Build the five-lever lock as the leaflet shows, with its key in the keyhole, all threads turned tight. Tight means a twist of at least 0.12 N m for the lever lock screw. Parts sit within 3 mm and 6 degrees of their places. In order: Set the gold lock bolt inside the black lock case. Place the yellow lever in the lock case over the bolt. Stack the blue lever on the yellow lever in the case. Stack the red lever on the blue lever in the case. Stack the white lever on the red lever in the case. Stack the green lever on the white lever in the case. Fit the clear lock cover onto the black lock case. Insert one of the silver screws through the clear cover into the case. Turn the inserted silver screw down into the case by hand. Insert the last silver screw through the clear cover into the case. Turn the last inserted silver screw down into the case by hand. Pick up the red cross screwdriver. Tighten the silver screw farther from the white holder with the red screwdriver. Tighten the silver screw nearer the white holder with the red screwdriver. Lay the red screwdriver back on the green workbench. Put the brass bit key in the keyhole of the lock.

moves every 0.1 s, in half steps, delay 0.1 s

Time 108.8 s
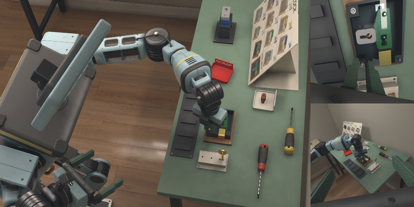C553 R450772410570530565568501427110e389825347 L522864492499600500592501460015e480816557

L500500500500390502485
L500500500500460500500e500492500
L500500500500552500500
L500500500500602500500
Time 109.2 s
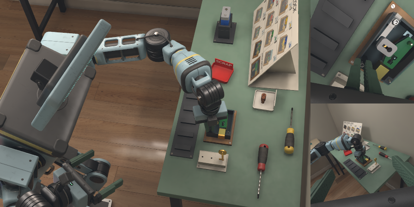C553 R450772410570530565568501427110e389825347 L522864492498600500600502505008e480815557

L500500500500616500500
L500500500500616500500
L498500500498616500500
L498500500498616500500
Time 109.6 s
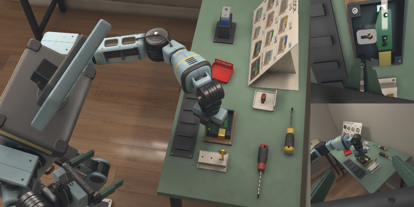C553 R450772410570530565568501427110e389825347 L522864492498600501578502437008e480816556

L498500500500616500500
L498500500500616500500
L498500500498616500500
L498500500498616500500
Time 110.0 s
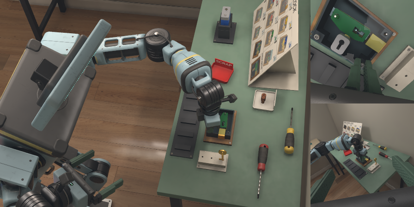C553 R450772410570530565568501427110e389825347 L522864492499600500493500400008e481816557

L498500500500616500500
L498500502500616500500
L498500502500616500500
L498500502500614500500
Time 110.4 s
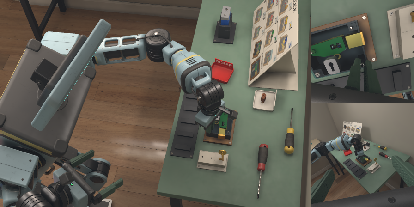C553 R450772410570530565568501427110e389825347 L522864492499600500420499440008e481817557

L498500502500614500500
L498500502500616500500
L500500502500616500500e500494500
L500500502500616500500
